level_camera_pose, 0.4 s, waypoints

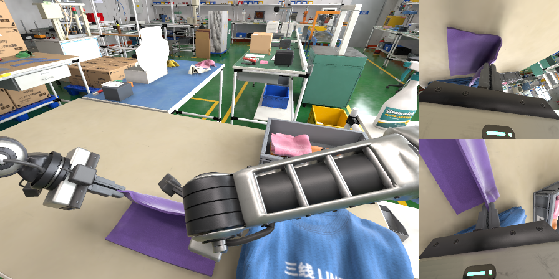R 16 362 230, 6 88 47, 32 -46 83, 3. L -213 353 300, 58 76 30, 4 -39 92, 3. Base. Head 20 34. Camera 448, 0 57 82, 100 0 0
R504590307506588547532454583003 L447588325558576530504461592003 B500500500 E500500

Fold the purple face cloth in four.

R502596302509582556531444577000 L445594319558571540497452588000
